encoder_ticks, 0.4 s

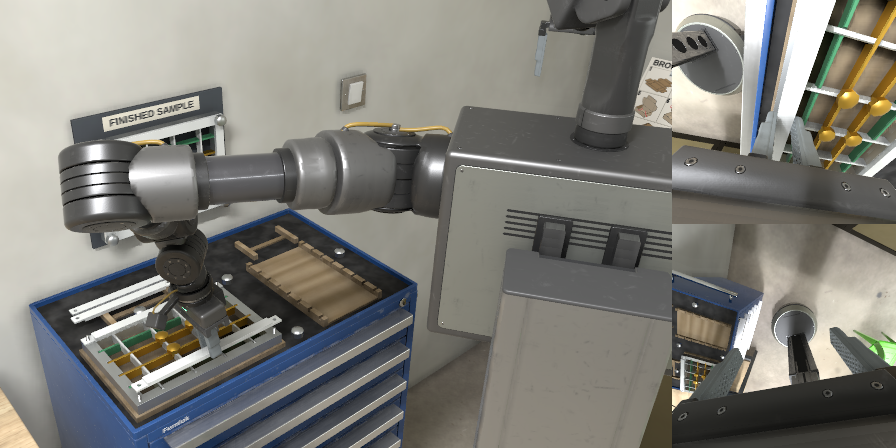R joints 143 -10 -117 69 -79 62 162, 488 12 497, 0 0 -100, 0 -100 0, 110. L joints 78 131 -119 126 -47 -7 44, 72 560 64, 15 -10 -98, 55 83 0, 20. Torso joints 931. Base. Camera -797 114 850, 85 22 -49, 26 -96 3
3678,1935,714,2838,1155,2748,3895,110,2938,3542,698,3485,1513,1967,2543,20,931,0,0,2048

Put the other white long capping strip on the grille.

3679,1935,714,2838,1155,2748,3895,110,2940,3549,686,3483,1520,1965,2531,0,931,0,0,2048
